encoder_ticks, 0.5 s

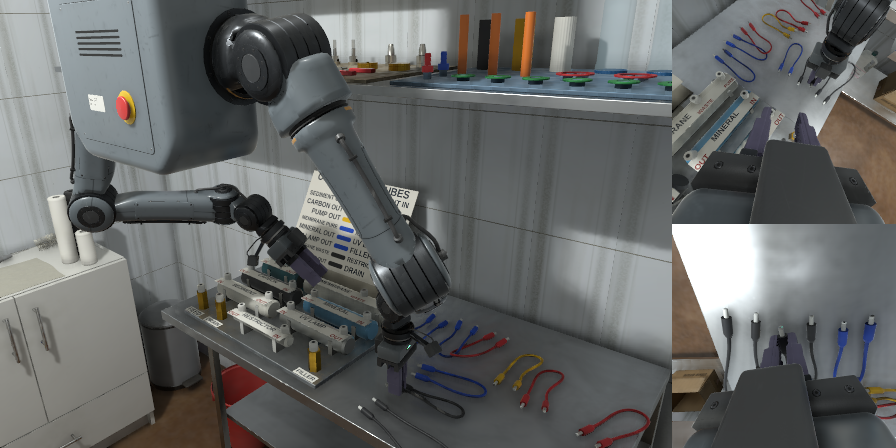R joints 8 33 -45 78 -47 -49 -14, 325 -235 877, 1 0 -100, 98 18 1, 12. L joints -11 23 -30 111 -39 -36 14, 330 -2 1072, 31 -65 -69, -90 -43 0, 36. Torso joints 733. Base. Camera -459 -790 1615, 69 63 -35, 67 -74 -3
2142,2419,1534,2941,1517,1485,1891,12,1922,2305,1708,3315,1602,1638,2209,36,733,0,0,2048

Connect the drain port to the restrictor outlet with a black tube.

2130,2563,1507,3165,1550,1587,1693,0,1924,2298,1701,3312,1609,1631,2204,36,733,0,0,2048
